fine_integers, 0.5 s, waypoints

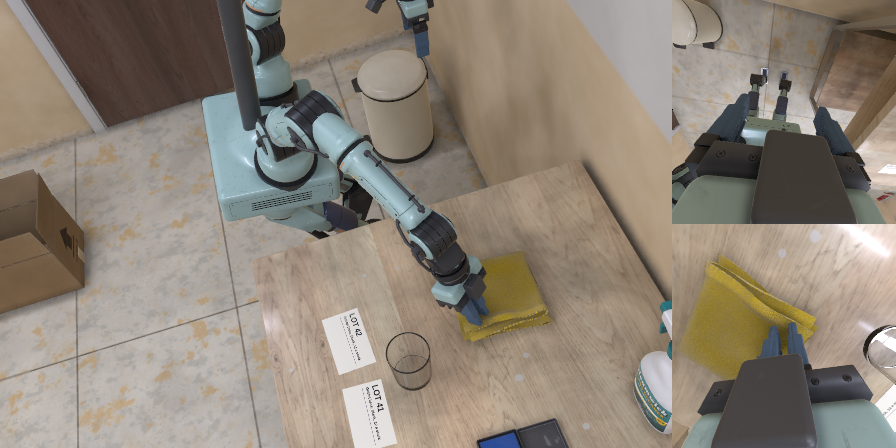R 200 -704 34, 22 -26 -94, -76 -65 0, 14. L 292 -58 167, 0 0 -100, 0 -100 0, 94. Camera 19 -1342 1267, -2 61 -79, 95 -23 -19
19958,-70428,3439,26873,-12379,4774,1385,29164,-5783,16726,31414,-16,1,9400

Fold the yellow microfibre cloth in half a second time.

20110,-70755,5081,28239,-9904,4530,2785,29167,-5788,16727,31415,-15,1,9400
